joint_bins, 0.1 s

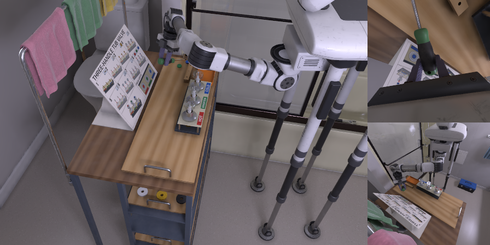R joints -14 111 96 94 86 93 57, 736 -250 119, 24 22 -94, -70 72 -1, 33. Torso joints 596. Camera 663 1103 1096, -2 -69 -72, -100 1 2

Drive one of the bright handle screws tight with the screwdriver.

128 131 128 133 133 127 136 65 128
